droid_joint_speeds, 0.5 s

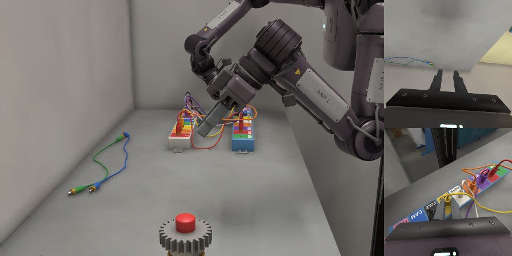R joints 98 43 -138 79 -74 55 -36, 361 -290 68, -62 37 -69, 52 86 0, 13. L joints 2 5 20 132 68 -107 100, 434 391 199, 64 0 -77, 0 100 0, 27. Torso joints 792. Base. Camera 379 1213 437, 9 -96 -28, -100 -9 -1

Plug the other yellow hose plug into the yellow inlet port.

[-0.03, -0.04, -0.02, -0.04, 0.01, 0.00, -0.03, 1.00, 0.00, 0.00, 0.00, 0.00, 0.00, 0.00, 0.00, 0.76, 0.000, 0.000, 0.000, 0.000]
